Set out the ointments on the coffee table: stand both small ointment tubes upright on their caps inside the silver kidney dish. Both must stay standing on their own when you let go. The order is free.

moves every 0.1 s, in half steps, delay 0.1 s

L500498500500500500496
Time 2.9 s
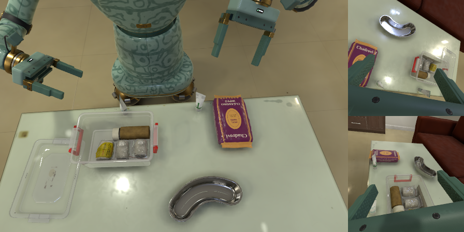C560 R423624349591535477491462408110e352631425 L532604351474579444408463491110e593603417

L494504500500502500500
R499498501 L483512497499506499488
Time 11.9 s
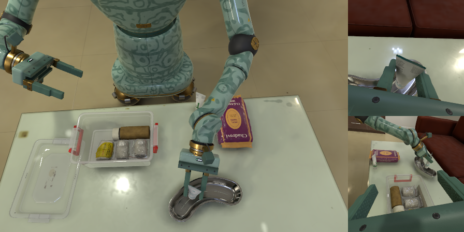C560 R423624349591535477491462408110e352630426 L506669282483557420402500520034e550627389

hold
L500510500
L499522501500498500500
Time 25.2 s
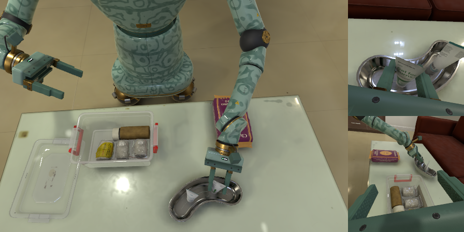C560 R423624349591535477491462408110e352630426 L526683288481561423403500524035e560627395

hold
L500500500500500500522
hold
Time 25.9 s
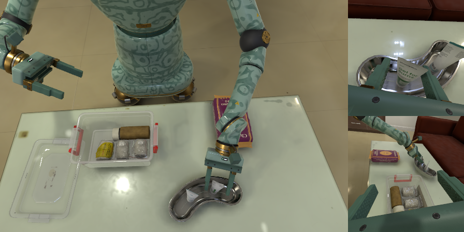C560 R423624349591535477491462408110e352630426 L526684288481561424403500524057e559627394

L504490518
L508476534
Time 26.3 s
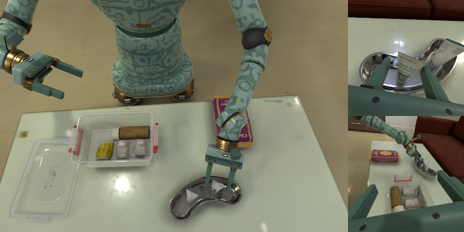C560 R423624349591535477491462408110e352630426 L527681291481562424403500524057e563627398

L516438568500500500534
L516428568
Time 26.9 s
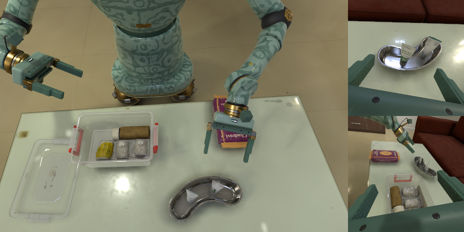C560 R423624349591534477491462408110e352630426 L532661310481562424403500524110e580621413

L504468513
L501484507
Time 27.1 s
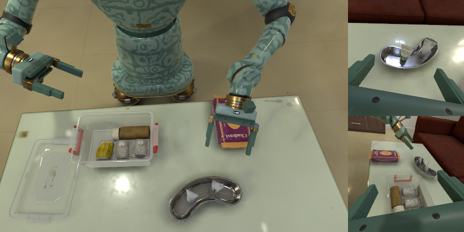C560 R423624349591534477491462408110e352630426 L532655313481562424403500524110e583619415

hold
hold
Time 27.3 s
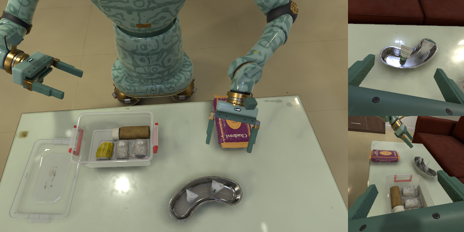C560 R423624349591535477491462408110e352630426 L532654314481562424403500524110e584618416

hold
hold
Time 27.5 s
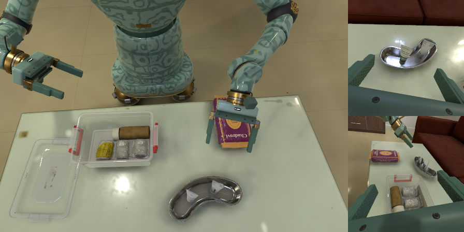C560 R423624349591535477491462408110e352630426 L532654314481562424403500524110e584618416

hold
hold
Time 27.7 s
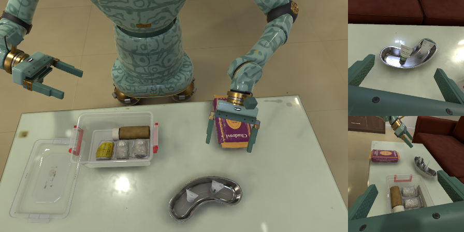C560 R423624349591535477491462408110e352630426 L532654314481562424403500524110e584618416

hold
hold
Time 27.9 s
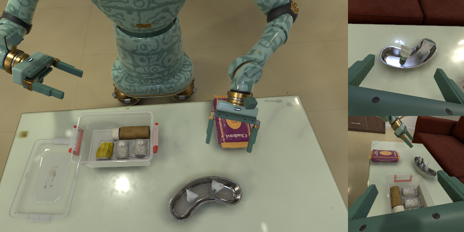C560 R423624349591535477491462408110e352630426 L532654314481562424403500524110e584618416

hold
hold
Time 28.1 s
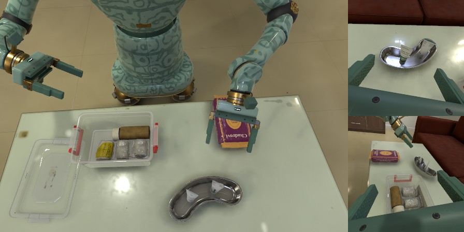C560 R423624349591535477491462408110e352630426 L532654314481562424403500524110e584618416

done
